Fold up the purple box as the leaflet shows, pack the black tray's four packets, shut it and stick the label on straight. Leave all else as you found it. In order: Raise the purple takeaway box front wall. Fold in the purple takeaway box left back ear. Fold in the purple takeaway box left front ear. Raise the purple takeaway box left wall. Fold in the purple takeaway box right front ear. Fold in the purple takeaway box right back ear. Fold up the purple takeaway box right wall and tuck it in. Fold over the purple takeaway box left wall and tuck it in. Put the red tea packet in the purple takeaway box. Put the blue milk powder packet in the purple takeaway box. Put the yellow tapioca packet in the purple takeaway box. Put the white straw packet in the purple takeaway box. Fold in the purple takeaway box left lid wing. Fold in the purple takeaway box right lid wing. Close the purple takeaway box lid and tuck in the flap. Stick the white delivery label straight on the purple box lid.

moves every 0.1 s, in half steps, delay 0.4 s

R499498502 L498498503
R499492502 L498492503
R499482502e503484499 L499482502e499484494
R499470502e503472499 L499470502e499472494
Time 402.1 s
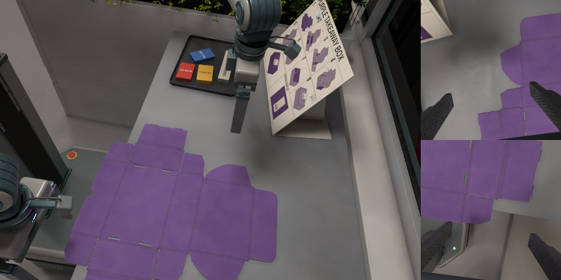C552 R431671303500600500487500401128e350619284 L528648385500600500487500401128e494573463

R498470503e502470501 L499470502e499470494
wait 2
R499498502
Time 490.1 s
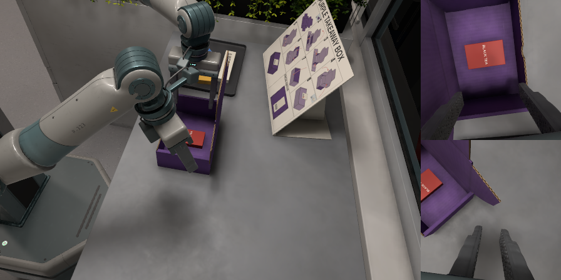C552 R499654348531595501548485413030e405628324 L500671420500600500401500516093e446610486

L506512621502472501500
L507514619500468500500
L506514618500466500500
L506514618500466500500
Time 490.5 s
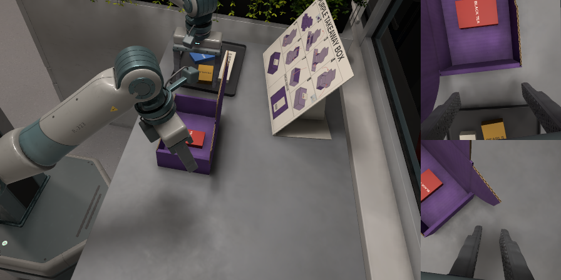C552 R499654348531595501548485413030e405628324 L502672440500600499400500510102e441608502

L505514620501464498500
L505514620501464498500
L506516618500464500500
L506514618500466500500
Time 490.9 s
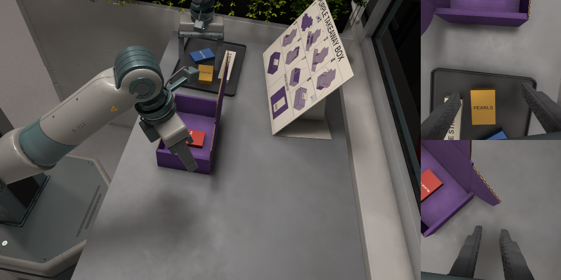C552 R499654348531595501548485413030e405628324 L504675462500600499401500490102e434606515

L505514613502468501500
L504506576501478498500
L500502534
L498498506
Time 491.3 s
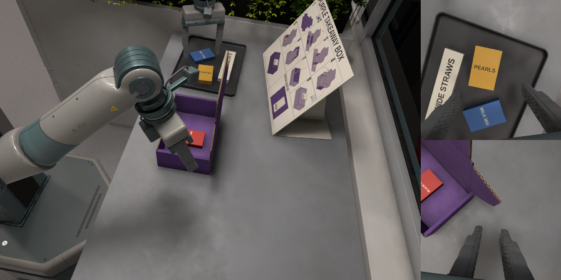C552 R499654348531595501548485413030e405628324 L505678484500600499405500468102e429603524

hold
hold
hold
hold
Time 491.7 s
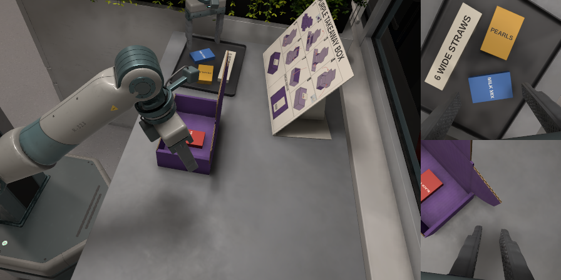C552 R499654348531595501548485413030e405628324 L506680497500600499410500456102e427602527

L496530499
L494562501
L493580500
L498568499
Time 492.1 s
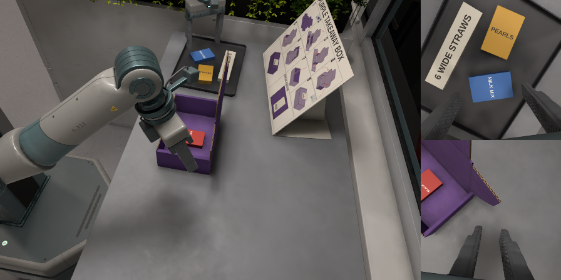C552 R499654348531595501548485413030e405628324 L506680497501600500410500456102e426602527

L498542499
hold
hold
hold
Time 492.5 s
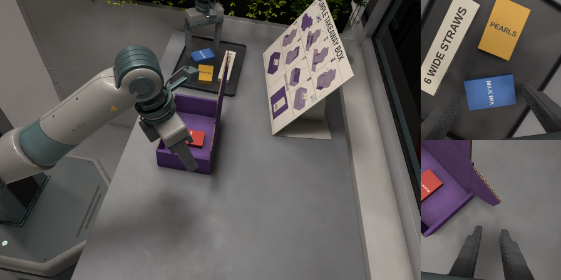C552 R499654348531595501548485413030e405628324 L506692497500600499410500456102e426606523

hold
L498498499502500501480
hold
L497498498500500500500
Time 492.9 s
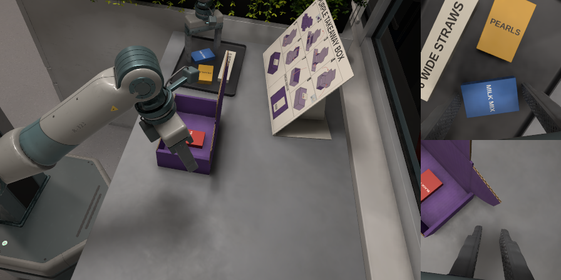C552 R499654348531595501548485413030e405628324 L506695497501600500410500456102e426607522

hold
L497482501
L498454499
L498428499
L498418499
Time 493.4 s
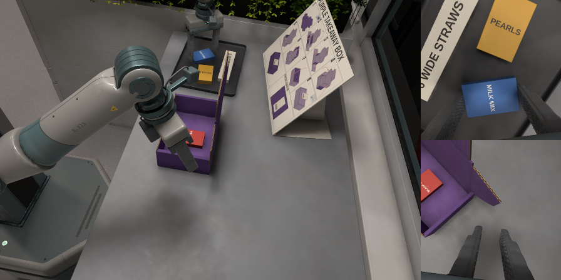C552 R499654348531595501548485413030e405628324 L506695497500600500410500456084e426607522

L498432499
L498458499
hold
hold
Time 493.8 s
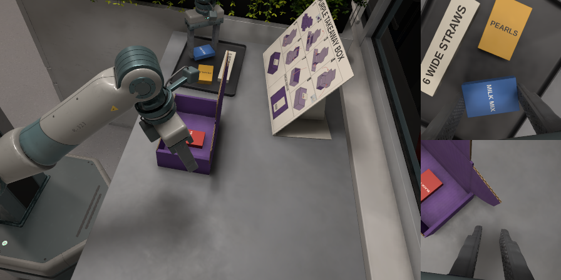C552 R499654348531595501548485413030e405628324 L506685497501600500410500456084e426603526

hold
L500476468500510500500
L501456435500524500500
L502456402500536500500
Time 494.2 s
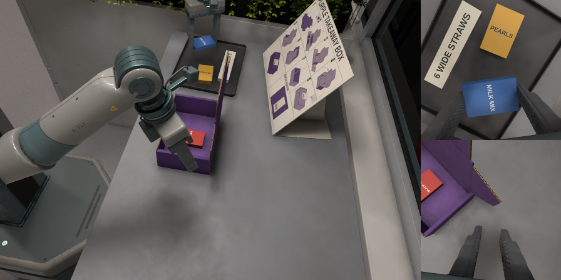C552 R499654348531595501548485413030e405628324 L506680497500600500410500456084e426601527

L502472385500544500500
L503484373500548500500
L504486371500548500500
L503488373500546500500
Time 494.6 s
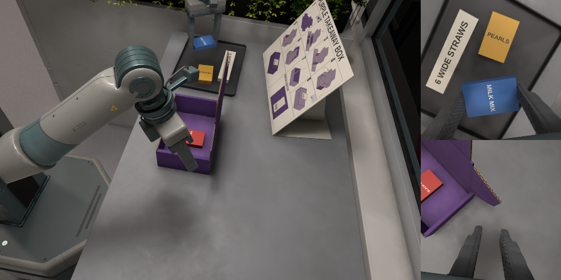C552 R499654348531595501548485413030e405628324 L506675490500600500407500464084e429601525

L502488375500544500500
L496490373500536500500
L491492372500526500500
L487494372498514499500
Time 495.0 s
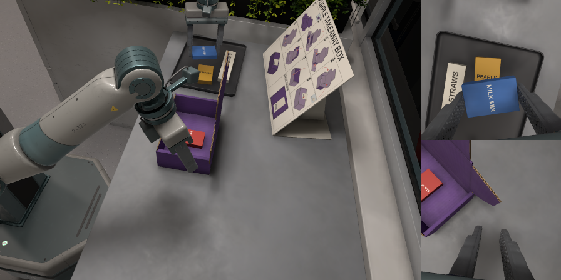C552 R499654348531595501548485413030e405628324 L507673468500600500400500493084e437603514

L483496374
L480496374
L480496374500500500500
L478498373
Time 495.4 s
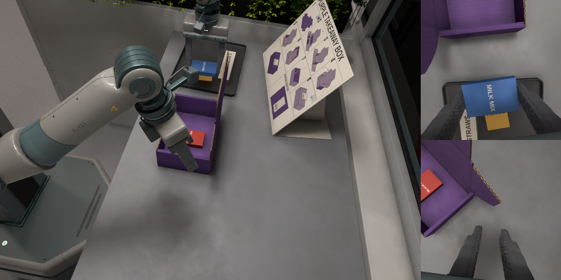C552 R499654348531595501548485413030e405628324 L506671445500600500401500514084e443606500

L478498373
L480498374
L479496376
L479498376
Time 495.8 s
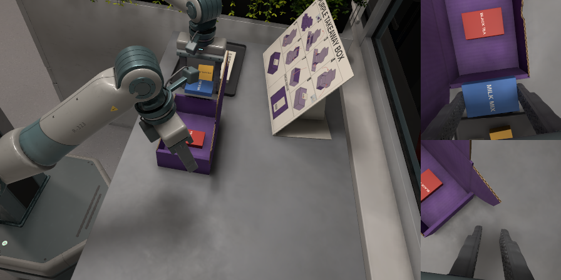C552 R499654348531595501548485413030e405628324 L502671419500600500401500516084e447609484

L478504380
L485532402
L487568430
L492602465
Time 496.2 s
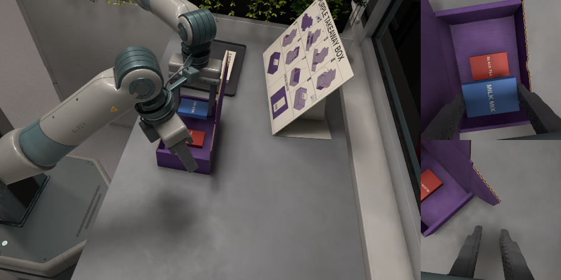C552 R499654347531595501548485413030e405628324 L499671399500600500401500516084e450610466

L495612487
L497588501
L498554503
L499522502
